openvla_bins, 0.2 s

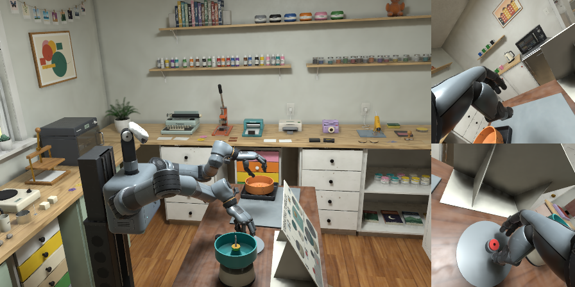R 124 394 1603, 5 95 30, 72 18 -67, 50, tips 17 13 124, 27 80 125, 6 81 124, -13 40 66. L 207 138 1797, 49 82 30, -87 49 9, 44, tips 16 -17 123, 26 -77 125, 6 -77 125, -15 -77 121. Base. Camera 943, -5 -95 -31

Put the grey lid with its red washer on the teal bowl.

129 133 130 128 128 128 125 128 132 128 128 126 129 128 127 128 128 128 128 128 128 128 128 128 128 117 128 128 128 128 128 128 128 128 128 128 128 128 128 128 128
